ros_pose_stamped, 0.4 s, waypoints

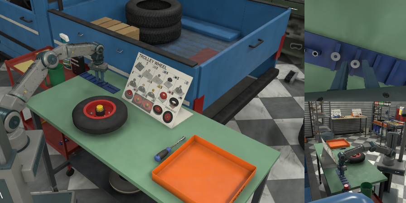R 599 -428 913, 0 0 -100, 42 91 -1, 25. Base. Camera -1163 -579 1939, 82 -9 -57, -10 -99 1
pose: {position: {x: 0.5989, y: -0.4282, z: 0.9129}, orientation: {x: -0.215, y: -0.977, z: 0.002, w: 0.002}}
gripper: {position: 0.0250}
base: {forward: 0.0000, left: 0.0000, turn_left: 0.000}

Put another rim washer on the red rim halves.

pose: {position: {x: 0.5994, y: -0.4285, z: 0.9051}, orientation: {x: -0.215, y: -0.977, z: 0.003, w: 0.001}}
